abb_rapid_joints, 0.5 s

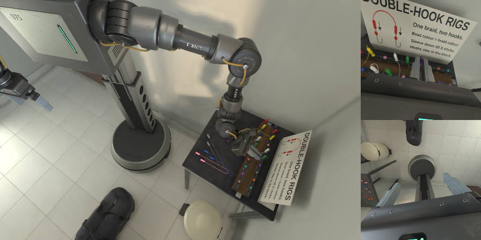R joints 114 4 -92 136 -72 17 -135, 313 -47 1188, 0 0 -100, 0 -100 0, 110. L joints -38 79 -37 88 29 -58 -51, 195 814 902, 25 84 -48, 96 -29 0, 8. Torso joints 889. Base. Camera 524 557 1689, -47 -15 -87, -25 97 -3
T_ROB_R: MoveAbsJ [114.5,4.1,-91.6,136.2,-72.0,16.7,-135.5], vmax, fine, tool0;
T_ROB_R: g_MoveTo 110.0;
T_ROB_L: MoveAbsJ [-38.3,78.7,-36.6,88.1,28.8,-58.3,-50.9], vmax, fine, tool0;
T_ROB_L: g_MoveTo 7.8;
Set_torso [888.6];
Set_base [0.0,0.0,0.0];

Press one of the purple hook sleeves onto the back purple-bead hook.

T_ROB_R: MoveAbsJ [114.6,4.0,-91.5,136.4,-72.0,16.8,-135.2], vmax, fine, tool0;
T_ROB_L: MoveAbsJ [-25.5,66.5,-43.3,70.7,41.7,-51.9,-66.5], vmax, fine, tool0;
T_ROB_L: g_MoveTo 5.4;
